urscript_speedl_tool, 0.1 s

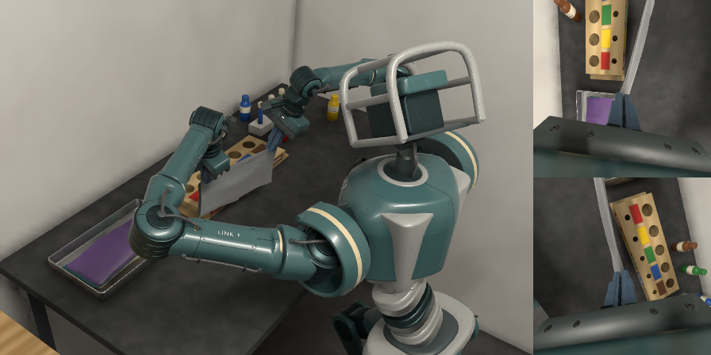R 44 840 1308, -35 93 7, -67 -30 68, 2. L -113 838 1160, -6 93 36, 67 31 -68, 2. Base. Camera 1031, 2 58 81, 100 -4 0

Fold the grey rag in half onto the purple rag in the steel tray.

speedl(in_tool([0.000, 0.000, 0.000, 0.00, 0.00, 0.00]), a=5) # right
rq_move(253) # right
speedl(in_tool([0.000, 0.000, 0.000, 0.00, 0.00, 0.00]), a=5) # left
rq_move(255) # left
set_base([-0.025, 0.171, 0.16])
